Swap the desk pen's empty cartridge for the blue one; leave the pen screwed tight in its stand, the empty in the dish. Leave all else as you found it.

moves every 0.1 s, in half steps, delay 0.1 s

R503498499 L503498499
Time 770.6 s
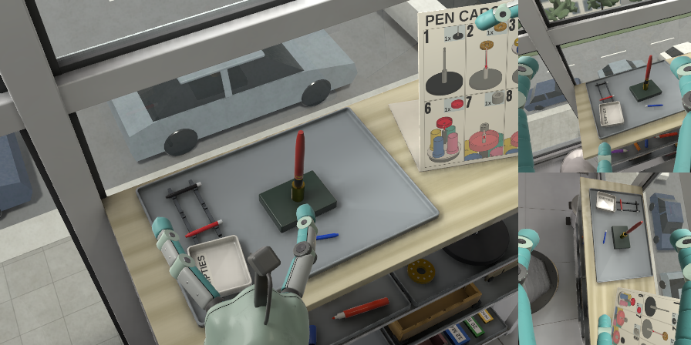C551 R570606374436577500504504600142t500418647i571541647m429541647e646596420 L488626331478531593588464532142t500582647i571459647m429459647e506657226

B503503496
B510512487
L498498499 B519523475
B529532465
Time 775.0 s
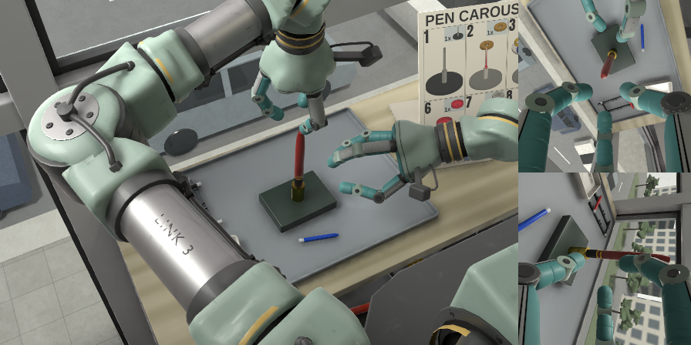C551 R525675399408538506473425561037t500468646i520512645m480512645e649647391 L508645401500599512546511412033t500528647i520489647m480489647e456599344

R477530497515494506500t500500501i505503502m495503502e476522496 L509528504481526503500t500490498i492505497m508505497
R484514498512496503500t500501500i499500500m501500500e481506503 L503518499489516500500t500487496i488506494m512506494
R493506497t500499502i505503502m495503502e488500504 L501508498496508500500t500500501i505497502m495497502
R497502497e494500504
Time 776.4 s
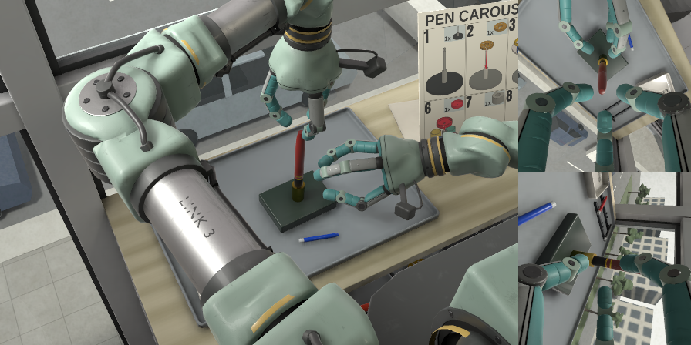C551 R520681399406535506473419552039t500472647i524514646m476514646e645651390 L509650402500600500530500405030t500523646i520489647m480489647e463598349

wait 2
R497500497 L501506498500504500500
R493502497 L503514499500510500500
R487506499 L504530502500520500500
R483508499 L502542501500526500500
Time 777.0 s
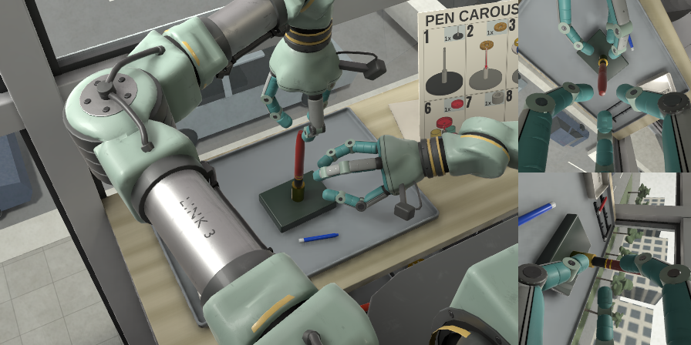C551 R520681399406534506473419552039t500472647i524514646m476514646e645652390 L510651402500600500528500404030t500523646i520489647m480489647e463599349

R478510500 L500550500500530500500
R477510499 L499550497500530500500e502512501
R477510497 L500540496501524498500
R480508496 L500526496501516498500t500496500i496502500m504502500
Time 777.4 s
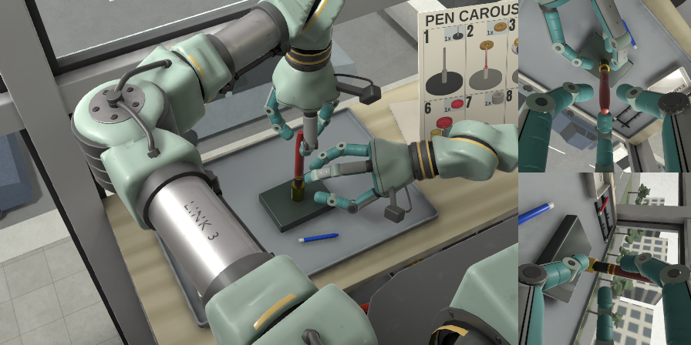C551 R516683400406534506473419552039t500472647i524514646m476514646e641653390 L510661402500600500510500400030t500523646i520489647m480489647e463603350

R480506496 L500512496500508500500
R480504496 Lt500496500i495503500m505503500
R484502496 L501500498t500496500i495503500m505503500
R491500496 Lt500496500i495503500m505503500
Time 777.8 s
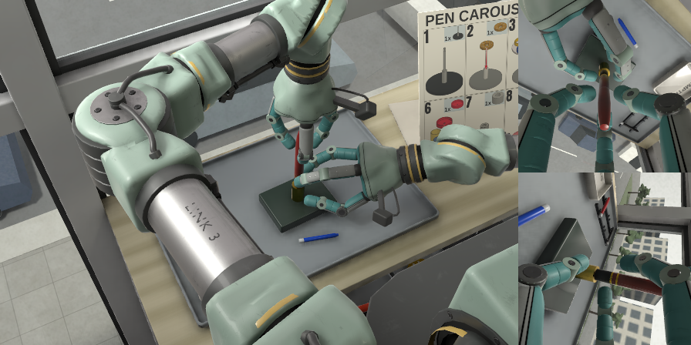C551 R512685400406534506473419552039t500472647i524514646m476514646e637655390 L510664402500600500502500400022t500520646i516491647m484490647e463603350

R495498496499500502500 Lt500496500i495503500m505503500
Lt500496501i495503500m505503500
Lt500496500i499501499m501500499
Lt500498499i496502498m505502498
